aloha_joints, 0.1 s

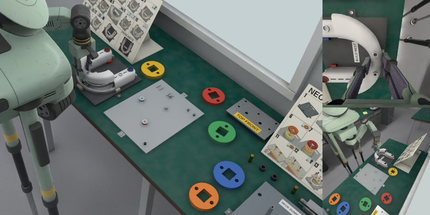R joints -112 101 67 141 66 95 54, 442 173 81, 0 0 -100, -100 -6 0, 29. Torso joints 588. Base. Camera -116 -821 1093, 49 48 -73, 77 -63 10
[-1.958, 1.759, 1.177, 2.469, 1.147, 1.661, 0.940, 0.24, 0.588, 0.000, 0.000, 0.000]

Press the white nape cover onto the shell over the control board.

[-1.963, 1.750, 1.192, 2.479, 1.164, 1.654, 0.939, 0.17, 0.588, 0.000, 0.000, 0.000]
